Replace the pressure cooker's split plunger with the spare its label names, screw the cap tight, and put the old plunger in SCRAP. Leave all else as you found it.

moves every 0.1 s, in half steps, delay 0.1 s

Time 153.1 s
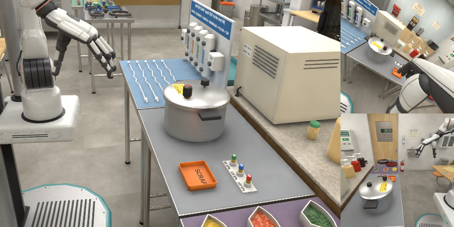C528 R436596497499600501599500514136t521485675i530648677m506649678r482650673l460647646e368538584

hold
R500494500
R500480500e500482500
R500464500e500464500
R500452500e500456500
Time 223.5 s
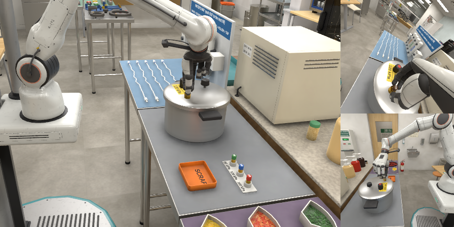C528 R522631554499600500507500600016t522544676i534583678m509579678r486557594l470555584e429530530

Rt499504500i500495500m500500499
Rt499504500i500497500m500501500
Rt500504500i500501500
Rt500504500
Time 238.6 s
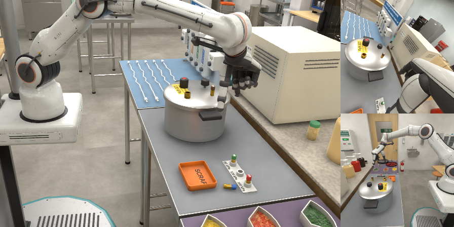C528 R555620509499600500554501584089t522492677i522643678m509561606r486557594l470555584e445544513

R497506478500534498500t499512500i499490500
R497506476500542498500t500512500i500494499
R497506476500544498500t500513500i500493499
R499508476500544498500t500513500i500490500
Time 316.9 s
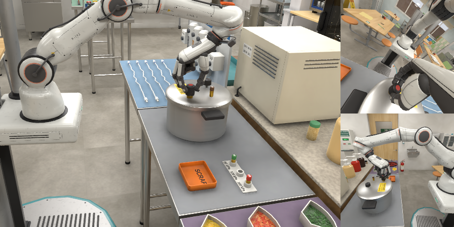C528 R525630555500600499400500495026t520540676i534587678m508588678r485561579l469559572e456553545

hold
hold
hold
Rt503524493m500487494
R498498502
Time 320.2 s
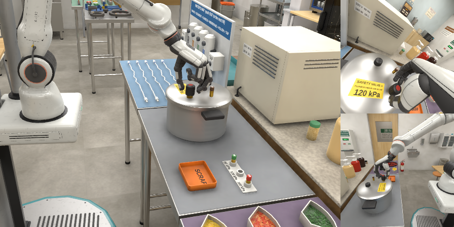C528 R525631556499600499600501493047t522532677i533601678m509600678r486557594l470555584e401520537

R498498498502468500500
R498498498502468500500
R499500496502468500500
R499500496502468500500
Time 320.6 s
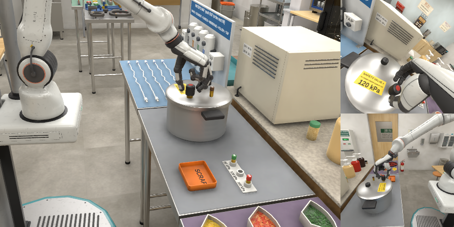C528 R525630556500600499598501522047t522532677i533601678m509600678r486557594l470555584e401520535

R500498498502468500500
R498498500502464500500
R498498500502460502500
R498498498502458502500
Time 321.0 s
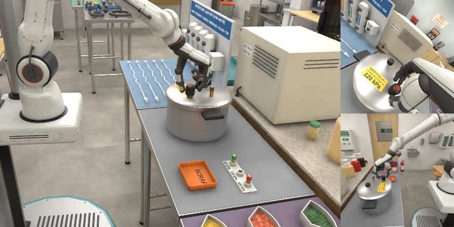C528 R525631556500600499588501548047t522532677i533601678m509600678r486557594l470555584e405521534

R500498498502458500500
R498500498502450500500
R498500498500436500500
R498500498500426502500
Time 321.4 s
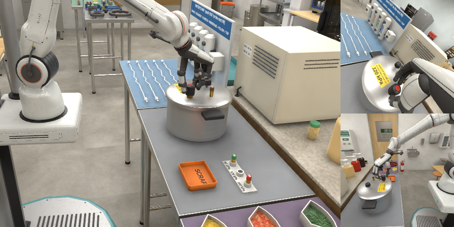C528 R525630556501600499562500578047t522532677i533601678m509600678r486557594l470555584e413523532

R498500498500416502500
R497502497500410502500
R497502497499408504500
R495502497499410504500
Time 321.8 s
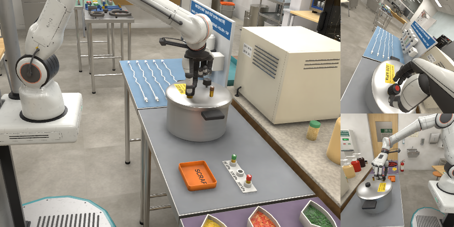C528 R525630556502600499500501600047t522532677i533601678m509600678r486557594l470555584e431531530

R496500499499426504500
R498500498499448504500
R498500498499470504500
R498500498499484504500
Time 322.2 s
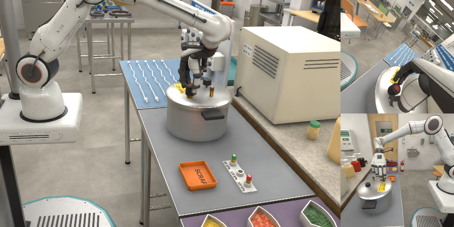C528 R525630556501600500459500591047t522532677i533601678m509600678r486557594l470555584e442538531

hold
hold
R498500498
hold
hold
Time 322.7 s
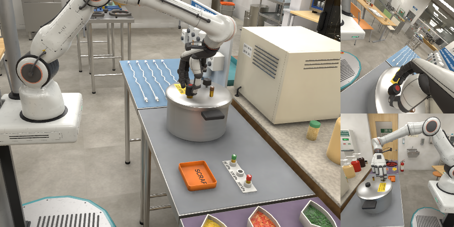C528 R524630556500600500456500590047t522532677i533601678m509600678r486557594l470555584e444539532

hold
hold
R497498497
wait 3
Rt500505500i500495500m500495500
hold
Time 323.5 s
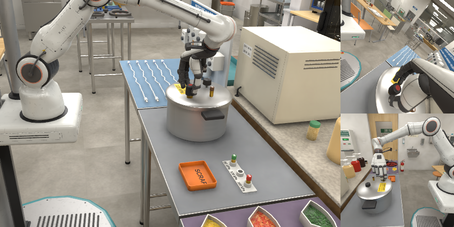C528 R524630555500600500457500590045t522533677i533600678m509599678r486557594l470555584e444539532

Rt500505500i500495500m500495500
Rt499504500i500495500m500495500
Rt499504500i500495500m500495500
Rt500499500i500495500m500495500
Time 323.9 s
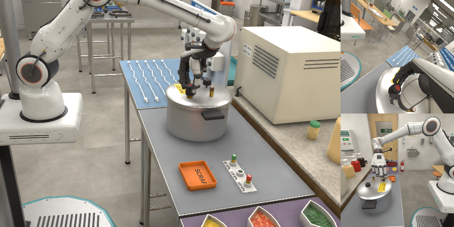C528 R524630555500600500457500590033t521538677i533592678m509592678r486557594l470555584e444539532

Ri500495500m500495500
Ri500495500m500499500
Ri500498500
Rt500510498i500496499m500495498r500500498l500500499
Rt501518496i499493497m499491496r500500496l501500496
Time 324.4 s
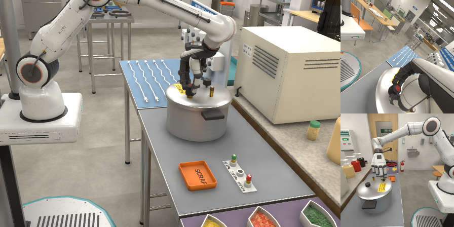C528 R524630556499600500456500590031t522537677i534588679m509590678r486557594l470555584e444539532

Rt501516496m499492497r500500496l501501496
R498498498500510498500t501517496i499492497m499491497r500500496l501501496
R500498500500528498500r500500496l501501496
R500498500500552500500r500501496
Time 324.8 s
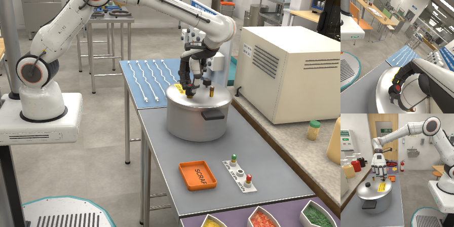C528 R524631555500600499462500592027t522540676i534588678m509589678r486557589l470556579e441537531

R500498500502578500500t501517495m500490496r500501496l500501497
R502498500502592498500t501520495i498490497m500489496r500501496l500501497
R502498500502594498500t501522494i498489497r500501496l500501497
R502498500501592496500t501523493m499488495r500501496l500501497
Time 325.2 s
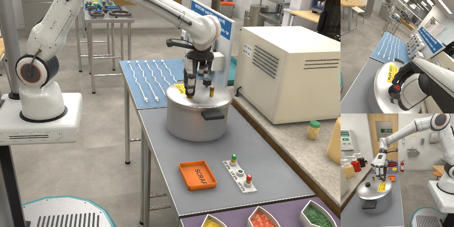C528 R525631556498600500521501598027t523540676i534588678m509589678r486558584l470558575e425528531

R502498498499584496500r500501497
R502498498499576496500r499502498l500501498
R502496498499562496500
R502496498499550496500
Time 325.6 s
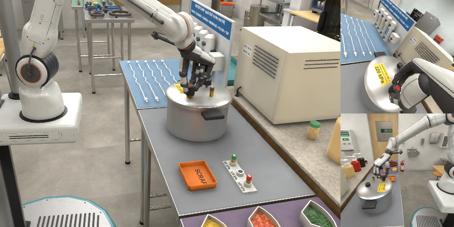C528 R525631556498600500574501567027t523540676i534587678m509588678r486559580l469559572e410522533

R502498498500546498500r500502499
R502498498498544498500
R502498498498538498500
R502498498498534498500
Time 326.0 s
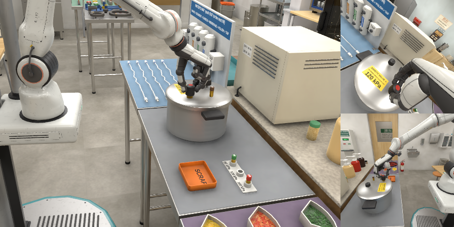C528 R525631556499600500593501538027t523540676i534587678m508588678r486561579l469559572e403520535

R501498496500532498500
R501498496500532498500
R502498498498530500500
R502498498498532500500t500524493
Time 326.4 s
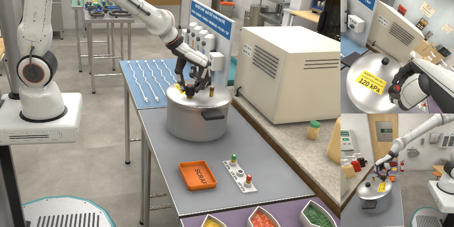C528 R525631556500600501599500513027t523540676i534587678m508588678r486561579l469559572e401520535

R501498496498534500500
R501498496498534500500
R501498496498534500500
R501498496500534500500
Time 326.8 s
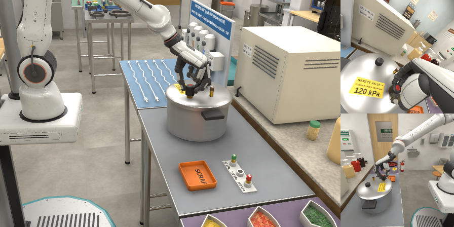C528 R525631556500600501599501488027t522540676i534587678m508588678r486561579l469559572e401520537

R501498496500536500500
R501498494498550500500
R501498494498566502500
R499498494498580502500
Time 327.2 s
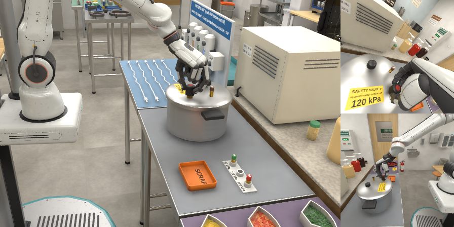C528 R525631555500600501589501455027t521540676i534586678m508588678r486561579l469559572e405521539

R499500494498588502500
R499500494498594502500
R497500495498596502500
R497500495499596504500
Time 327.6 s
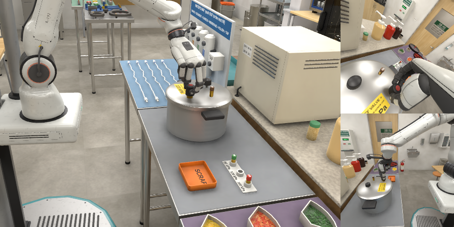C528 R525631555501600501542501409027t521539676i534586678m508588678r486561579l469559572e420526547

R495500495499596504500
R495500497501594504500
R495500497501596504500
R493500497503594503500
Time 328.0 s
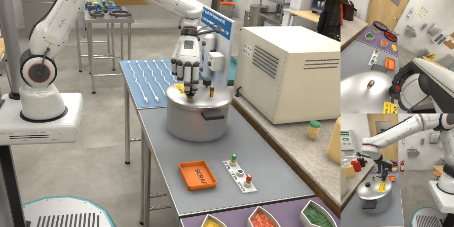C528 R525631555502600500471500404026t521540676i534586678m508588678r486561579l469559572e438538553

R494500499503596503500
R494500499503598503500
R494500501505596503500
R494500501504588501500
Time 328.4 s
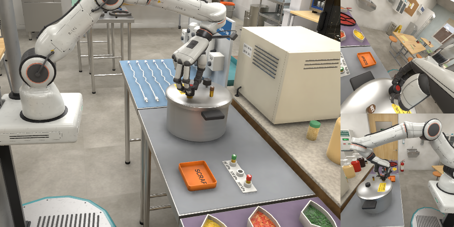C528 R525631555501600498415500448026t521540676i534586678m508588678r486561579l469559572e452549550

R496500501504568501500
R496498501504546501500
R496498501504526501500
R496498501502514502500
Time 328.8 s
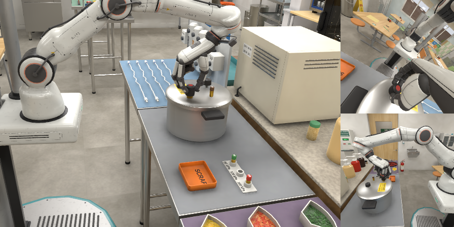C528 R524631555500600499400500491026t520540676i534586678m508588678r486561579l469559572e456552546

hold
hold
R497498503502498500500t502515496i498494498m500493497
Rt500503500i500499500m500499500
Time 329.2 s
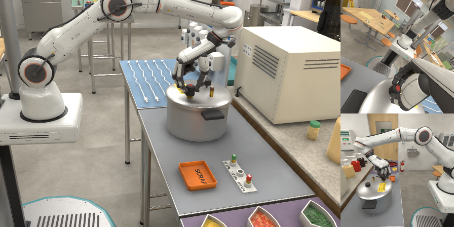C528 R524631555500600499400500495026t520540676i534586678m508588678r486561579l469559572e456553545

R496498501502496500500t500499500i500501500m500501500
R498500500502490500500t500499500i500501500m500501500
R498500500500474500500t500499500i500502500m500502500
R498500500500458500500t499498500i500502500m500503500
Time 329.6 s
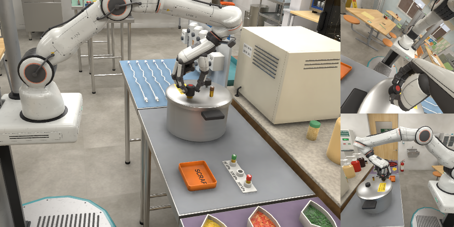C528 R524631555500600500400500490031t521537677i534588678m508590678r486561579l469559572e455552546

R500498500500434500500t500493500i500511500m500509500r500498503l501498503
R500498498500416500500i500511500m500509500r500499505l500498504
R500498498498408498500t501497500r500496506l501497508
R500498498498406498500t501501500r500498508l500499506
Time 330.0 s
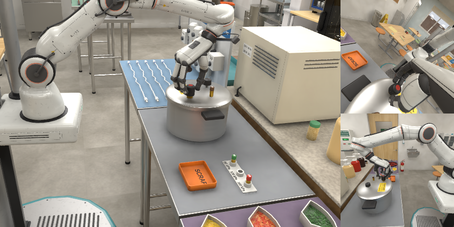C528 R525631555500600501416501446045t521531677i534597678m508598678r486560582l469557574e451548551

R500496500498408498500r500500506l501499504
R502496500498406498500r500501505l501500502
R500496500498404498500t500501500r500500503l501500502
R498496500500406498500r500500503l500500503
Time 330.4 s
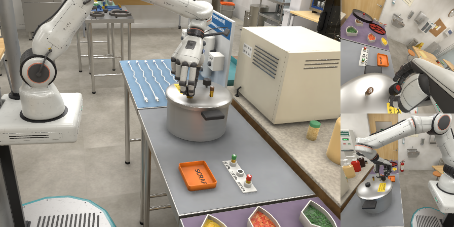C528 R525631555499600501481500402047t521532677i534600678m509600678r486558591l470556581e432533552

R498496500500408498500r500499502
R500496500499406496500l500500502
R498498500499406496500r500499501l501500501
R496496499500406498500
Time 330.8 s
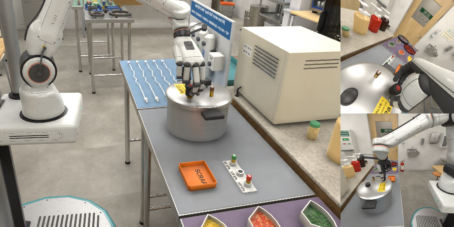C528 R526631555499600500542501409046t522533677i534600678m508600678r486557593l469556584e419526547

R496496499502414498500
R498496498502418498500
R498496498502432498500
R500496498503452495500
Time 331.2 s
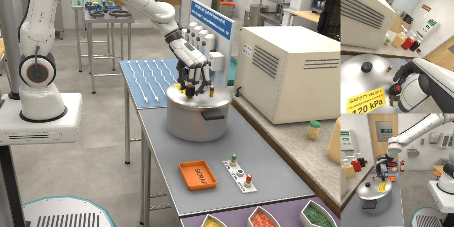C528 R525631556498600499590501457046t522533677i534600678m508600678r486557594l470556584e405521539

R500496498503464497500
R497498497502464498500
R499496496502464498500
R499498496502466500500
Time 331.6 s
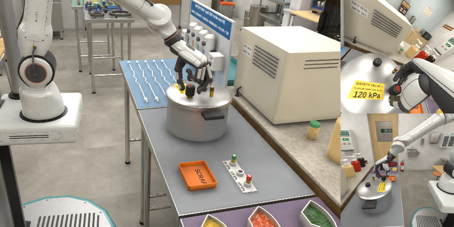C528 R525631556500600499600500493046t522533677i534600678m508600678r486557594l470556584e401520536

R499498496502468500500
R498498498502470500500
R498500498502470500500
R500500498500468500500
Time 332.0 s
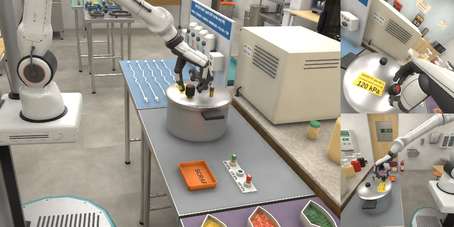C528 R525631556500600500599500514046t522533677i534600678m508600678r486557594l470556584e401520535

R500498498500470500500
R498498498502466500500
R498498498502460502500
R498498498502458500500
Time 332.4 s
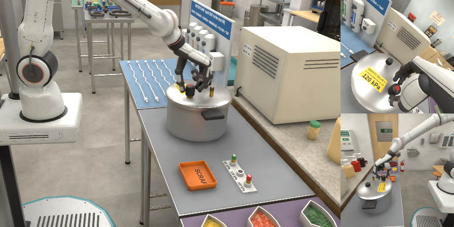C528 R525631556500600499592501539046t522533677i534600678m508600678r486557594l470556584e404521534

R500498498502456500500
R498500498502452502500
R498500498500440502500
R498500498500430500500
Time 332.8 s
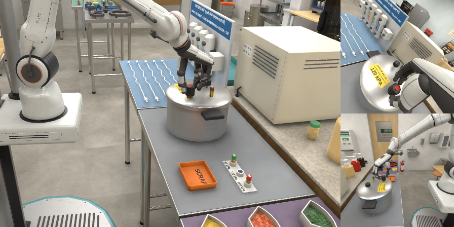C528 R525631556500600500573500568046t522533677i534600678m508600678r486557594l470556584e410522533

R498500498500418502500
R495500497500410502500
R497502495500408502500
R497502495499408504500
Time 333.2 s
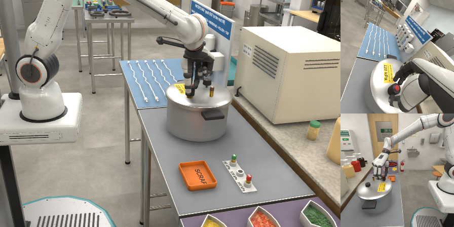C528 R525631556502600500513500599046t522533677i534600678m508600678r486557594l470556584e430530530

R497502497499422504500
R496500499499446504500
R495500497499466504500
R498500498497482505500
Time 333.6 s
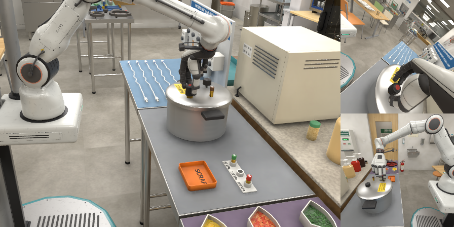C528 R524631555502600501461500592046t522533677i534600678m508600678r486557594l470556584e442538531

hold
R498500498
hold
R498498498500500500500
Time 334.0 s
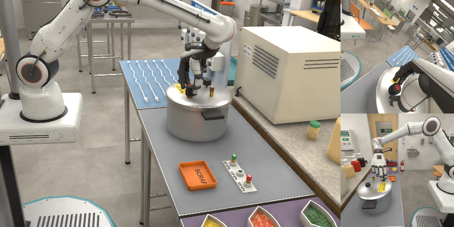C528 R524631555500600500457500590046t522533677i534600678m508600678r486557594l470556584e444539531

R498498498
Rt500502500i499498500m500498500
Rt500505500i499495500m500495500
Ri500495500
Rt500504500i500495500m500495500
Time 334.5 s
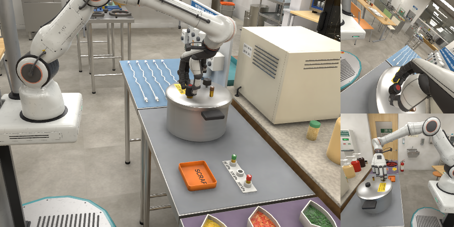C528 R524631555500600500457500590040t522536677i533597678m508597678r486557594l470556584e444539531

Rt500504500i500495500m500495500
Rt500504500i500495500m500495500
Rt500504500i500495500m501495500
Rt499500500i500495500m501500500
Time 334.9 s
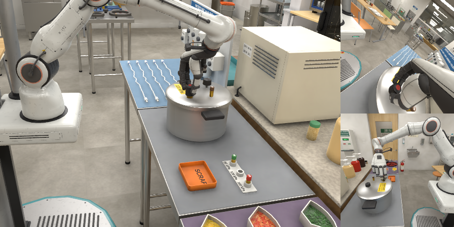C528 R524631555500600500457500590030t522540677i534591678m509592678r486557594l470556584e444539531

Rt500503499i500499500m500498499
Rt501516496i499494498m499492497r500501497l500500498
Rt502525492i498490496m499487495r500500496l501500496
Rt502524493i498489496r500500496
R498498500500502500500r500500496l501501496
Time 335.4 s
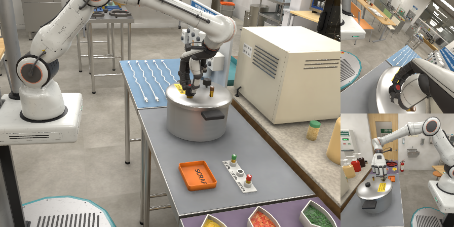C528 R524631555500600500457500590026t522542676i533589678m509591678r486557591l470556581e444539531

R498498500500516500500r500500496l501501496
R498498500500534500500r500500496
R498498500500560500500t502525492i498488496m500487495r500501496l500501497
R498498500502584498500t502528491i498487496m500486494r499501496l500501497
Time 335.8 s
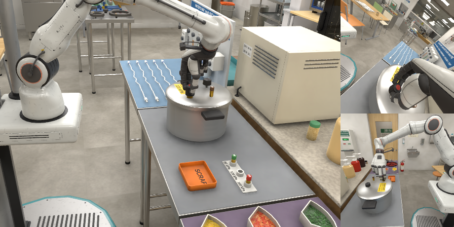C528 R524631555499600499482501598026t522542676i533589678m509590678r487557585l470557577e438535530

R498496500502594498500t503531490i498485496m499484494r499501496l500501497
R500496500502596498500t503533489i498484495r499501497l500501497
R500496500501590496500r500502497l500501498
R500496500499580496500i497485495
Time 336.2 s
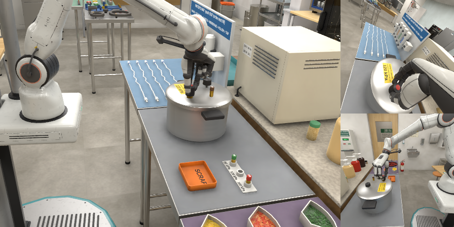C528 R524631555498600500550501587025t522542676i534588678m508590678r486559581l469559573e419525531

R500496500499572496500
R500496500499558496500r499502499
R500496500499546496500
R502498498500542498500
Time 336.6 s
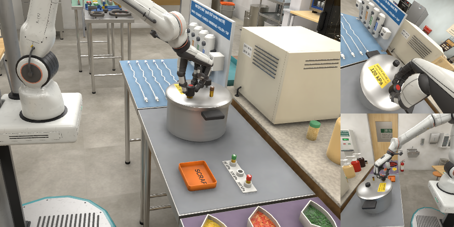C528 R524631556499600501584501555025t522542676i534588678m508590678r486560580l469559573e407521534

R502498498498542498500
R502498498498538498500
R502498498500534498500
R502498498500532498500
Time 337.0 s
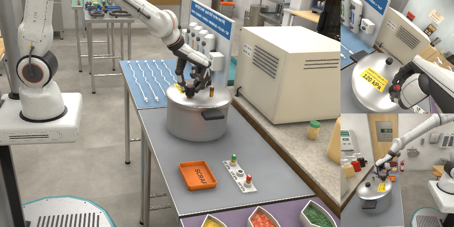C528 R524631556499600501596501527025t522542676i534588678m508589678r485561580l469559573e402520535

R502498498498532500500
R502498498498532500500
R502498498498532500500
R500498498500532500500
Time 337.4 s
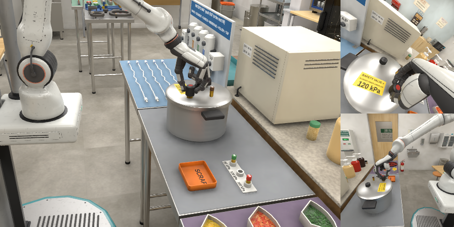C528 R525631556499600501600501506025t522542676i534588678m508589678r485561580l469559573e401520535

R500498498500534500500
R502498498498536500500
R502498498498538500500
R502498498498538500500
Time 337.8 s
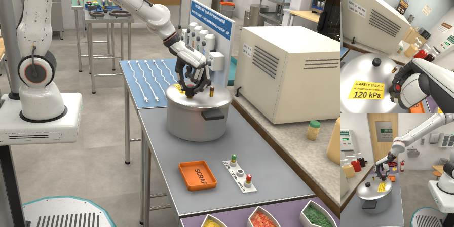C528 R525631556500600501597501476025t521542676i534588678m508590678r485561580l469559573e401520537

R501498496498546500500
R501498496498564500500
R499498496498578500500
R499498496498588502500
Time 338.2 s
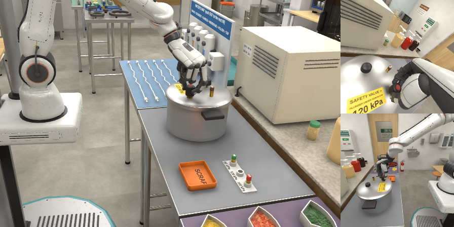C528 R525631556501600501577500436025t521542676i534588678m508590678r485561580l469559573e408522541

R499500496498596502500
R499500496498596502500
R499500496501592504500
R497500497501578504500
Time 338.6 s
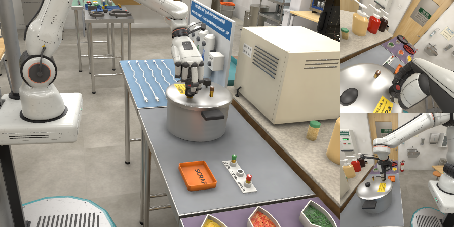C528 R525631555501600501515500401025t521542676i534588678m508590678r485561580l469559573e425529550

R497500497501554504500
R497500497500532502500
R497500497500516502500
hold
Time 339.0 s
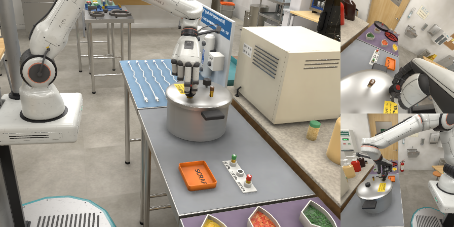C528 R525631555501600500488500401025t521542676i534588678m508590678r485561580l469559573e432533552

R497500497500502502500t504526492i498488496m500488495r500501499l500501499
hold
Rt504530490i498486495m500486494
R498498498500504500500t504533488i497485494m500485493
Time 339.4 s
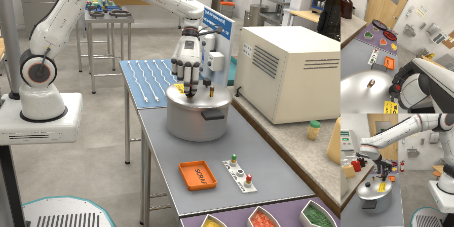C528 R525631555500600500487500401025t522542676i534588678m508589678r486561579l468560572e433534552

R498498498500524500500i497485495
R497498497500542500500t504530490i497486496m500486495
R497498497500536500500t503525493i498488497m500489496
R497498497502520500500t503528491i498486496m500487495
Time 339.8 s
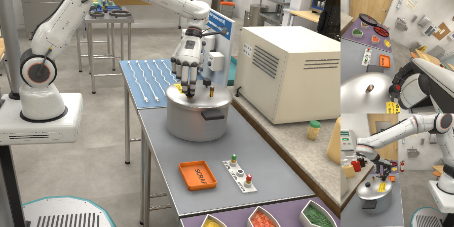C528 R525631555501600500465500406026t522542676i533588678m509590678r486561579l468560572e438538553

R497500497502508502500t504531489i498485494m500485493
Rt504533488i497484494m500484493
R498498498500500500500m499485494
Ri497485495
